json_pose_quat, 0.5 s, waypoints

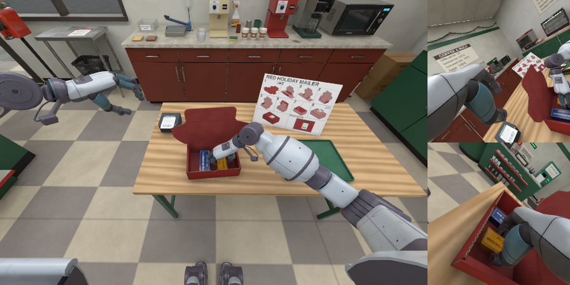R 544 -40 31, 14 1 -99, -9 100 -1, 51, tips 22 21 153, 30 92 155, 6 93 155. L 575 292 381, 36 -35 -86, -60 62 -50, 46, tips 22 -25 153, 30 -91 154, 6 -92 154. Base. Head 0 52. Camera 138 0 714, 62 0 -79, 0 -100 0
{"right": {"position": [0.544, -0.040, 0.031], "rotation": [0.069, -0.043, 0.997, 0.000], "gripper": 0.051, "thumb": [0.022, 0.021, 0.153], "index": [0.030, 0.092, 0.155], "middle": [0.006, 0.093, 0.155]}, "left": {"position": [0.575, 0.292, 0.381], "rotation": [0.106, -0.365, 0.894, -0.239], "gripper": 0.046, "thumb": [0.022, -0.025, 0.153], "index": [0.030, -0.091, 0.154], "middle": [0.006, -0.092, 0.154]}, "base": [0.000, 0.000, 0.000], "head": [0.001, 0.908]}

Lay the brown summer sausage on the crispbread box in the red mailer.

{"right": {"position": [0.544, -0.057, 0.120], "rotation": [0.068, -0.040, 0.997, 0.000], "gripper": 0.067, "thumb": [0.022, 0.014, 0.153], "index": [0.030, 0.102, 0.155], "middle": [0.006, 0.101, 0.155]}, "left": {"position": [0.575, 0.291, 0.381], "gripper": 0.047, "index": [0.030, -0.092, 0.154]}}
